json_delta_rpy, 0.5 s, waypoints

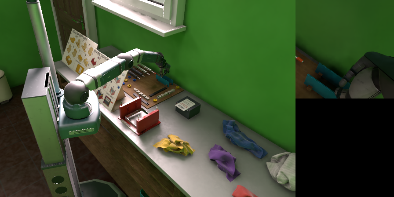R 670 523 944, -8 17 -98, 91 42 0, 0, tips 16 36 123, 17 56 123, 6 43 72. Base. Camera 131 -979 1890, 22 78 -59, 97 -25 2

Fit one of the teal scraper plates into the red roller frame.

{"arm": {"position": {"x": -2.7, "y": -0.8, "z": -12.9}, "rotation": {"roll": 0.1, "pitch": 0.0, "yaw": 0.1}, "grip": 0.07, "thumb": {"thumb_x": -0.6, "thumb_y": -4.7, "thumb_z": 1.8}, "index": {"index_x": -1.0, "index_y": 7.0, "index_z": 1.7}, "middle": {"middle_x": 0.0, "middle_y": 0.1, "middle_z": 1.2}}}
